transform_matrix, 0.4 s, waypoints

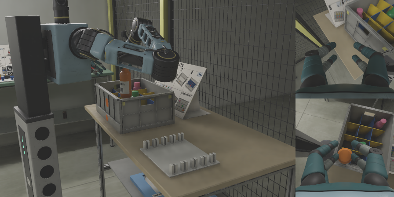R 312 -43 318, -7 63 -77, 99 11 0, 29, tips 19 -22 131, 19 23 131, -19 23 130, -19 -22 130. L 422 420 203, 54 -54 -64, -70 -71 0, 40, tips 19 28 131, 19 -28 131, -19 -28 131, -19 28 131. Base. Camera -385 -1209 525, 56 78 -27, 81 -59 -2
right matrix: -0.083 0.994 -0.066 0.312 0.768 0.106 0.632 -0.043 0.635 0.001 -0.772 0.318; gripper: 0.029; thumb: 0.019 -0.022 0.131; index: 0.019 0.023 0.131; middle: -0.019 0.023 0.130; ring: -0.019 -0.022 0.130
left matrix: 0.456 -0.704 0.545 0.422 -0.453 -0.710 -0.539 0.420 0.766 -0.001 -0.643 0.203; gripper: 0.040; thumb: 0.019 0.028 0.131; index: 0.019 -0.028 0.131; middle: -0.019 -0.028 0.131; ring: -0.019 0.028 0.131
base: 0.000 0.000 0.000

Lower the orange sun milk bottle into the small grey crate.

right matrix: -0.091 0.993 -0.074 0.309 0.764 0.117 0.634 -0.039 0.639 0.002 -0.770 0.297; gripper: 0.030; middle: -0.019 0.011 0.126; ring: -0.019 -0.010 0.126
left matrix: 0.453 -0.703 0.549 0.423 -0.452 -0.712 -0.538 0.419 0.768 -0.004 -0.640 0.204; thumb: 0.019 0.029 0.130; middle: -0.019 -0.028 0.130
base: 0.000 0.000 0.001
